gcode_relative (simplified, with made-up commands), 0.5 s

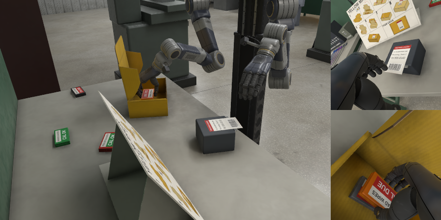R 491 -197 860, -13 -12 -98, 68 -73 0, 48, tips 15 17 124, 20 81 125, 4 80 125, -13 80 122, -27 78 110. L 423 252 952, 17 0 -99, -99 0 -17, 74, tips 15 -2 125, 21 -92 126, 4 -92 125, -13 -92 121, -27 -93 108. Base. Camera 1299 652 1380, -65 -60 -46, -66 75 -6

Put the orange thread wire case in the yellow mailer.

T1 G91 G1 X1.2 Y-0.2 Z-22.1 A-0.3 B0.3 C0.1 S34.9
T1 M100 (thumb) -0.6 -26.3 7.8
T1 M100 (index) 0.5 15.9 2.7
T1 M100 (middle) -0.2 7.9 1.7
T1 M100 (ring) -0.2 3.1 1.1
T2 G91 G1 X0.0 Y0.0 Z0.0 A0.0 B0.0 C0.0 S74.4
